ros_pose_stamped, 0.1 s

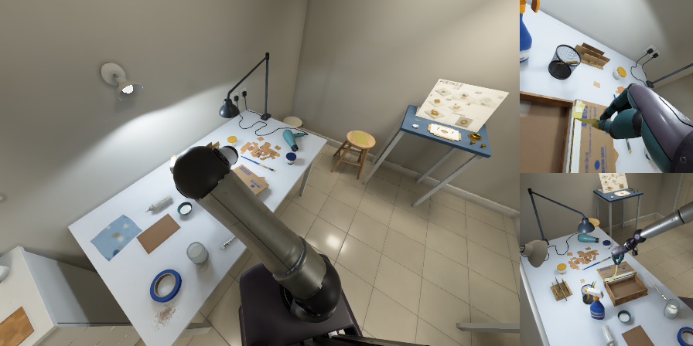R 638 170 188, 5 -8 -99, 99 14 4, 0, tips 14 40 125, 16 52 126, 6 45 63, -10 43 56, -22 42 51. Base. Camera 19 140 849, 64 -14 -76, -21 -98 0
pose: {position: {x: 0.6378, y: 0.1698, z: 0.1883}, orientation: {x: 0.656, y: 0.753, z: -0.014, w: 0.048}}
gripper: {position: 0.0000}
thumb: {thumb_x: 0.0142, thumb_y: 0.0403, thumb_z: 0.1249}
index: {index_x: 0.0164, index_y: 0.0525, index_z: 0.1258}
middle: {middle_x: 0.0064, middle_y: 0.0449, middle_z: 0.0626}
ring: {ring_x: -0.0097, ring_y: 0.0430, ring_z: 0.0559}
little: {little_x: -0.0218, little_y: 0.0415, little_z: 0.0511}
base: {forward: 0.0000, left: 0.0000, turn_left: 0.000}

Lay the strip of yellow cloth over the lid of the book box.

pose: {position: {x: 0.6313, y: 0.1683, z: 0.1885}, orientation: {x: 0.629, y: 0.775, z: -0.013, w: 0.048}}
thumb: {thumb_x: 0.0162, thumb_y: 0.0514, thumb_z: 0.1212}
index: {index_x: 0.0184, index_y: 0.0405, index_z: 0.1214}
middle: {middle_x: 0.0064, middle_y: 0.0447, middle_z: 0.0627}
ring: {ring_x: -0.0098, ring_y: 0.0433, ring_z: 0.0557}
little: {little_x: -0.0215, little_y: 0.0415, little_z: 0.0512}
